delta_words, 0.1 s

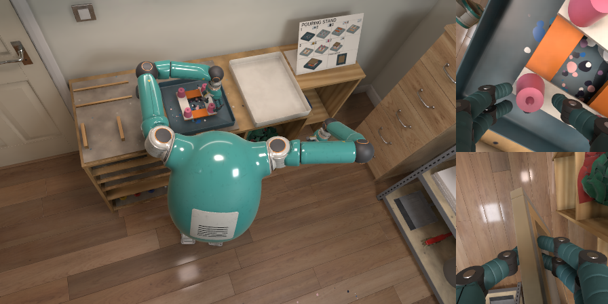R 649 1490 823, 0 100 1, -23 -1 97, 8, tips 0 -13 144, 12 13 145, -12 11 146. L 91 1377 977, 0 100 0, -75 0 67, 46, tips 0 32 146, 12 -31 147, -12 -31 146. Base. Camera 1476, 11 88 46, 99 -13 0

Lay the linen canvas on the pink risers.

R right 0 tipaway 0 close 8t500519491i500483493m500487494 L left 25 up 40 away 1 tipaway 0 open 1t500500500i500500500m500500500 B500500500
